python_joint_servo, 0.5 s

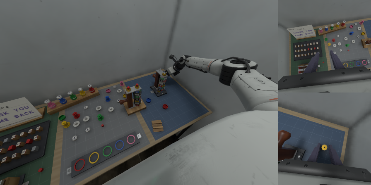R joints 73 52 -95 43 -69 43 -28, 646 -522 826, 49 8 -87, 17 -99 0, 37. L joints 126 73 -98 121 -83 93 48, 429 320 1135, 38 0 -93, 0 -100 0, 49. Torso joints 391. Base. Head -25 48. Camera 141 -34 1358, 61 -28 -74, -42 -91 0
right.servo_j([1.271, 0.916, -1.653, 0.755, -1.213, 0.742, -0.487])
right.gripper.move(0.037)
left.servo_j([2.201, 1.272, -1.702, 2.119, -1.454, 1.620, 0.843])
left.gripper.move(0.049)
torso.move(0.391)
base.move(0.000, 0.000, 0.000)
head.move(-0.438, 0.837)

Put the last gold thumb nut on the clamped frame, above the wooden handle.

right.servo_j([1.249, 0.898, -1.646, 0.729, -1.204, 0.728, -0.502])
head.move(-0.437, 0.837)
